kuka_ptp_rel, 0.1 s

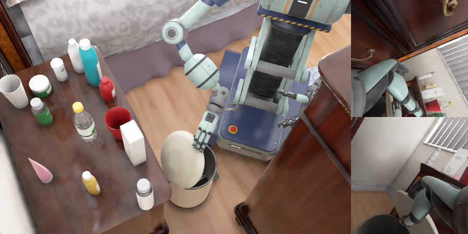R joints 36 42 -86 99 -33 -67 109, 540 -200 538, 52 -6 -85, 84 -13 53, 68, tips 15 5 124, 21 88 126, 4 88 125, -13 88 122. L joints -5 23 -23 136 16 -35 109, 447 36 825, 34 -94 7, -92 -31 26, 96, tips 15 12 123, 21 -106 124, 4 -106 125, -13 -107 122. Torso joints 229. Camera 1222 -145 2029, -45 -12 -88, -30 95 2

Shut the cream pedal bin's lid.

R: PTP_REL {A1 -1.60, A2 -1.52, A3 -1.25, A4 -3.29, A5 -5.38, A6 1.40, A7 3.39}
R: GRIP(68.5)
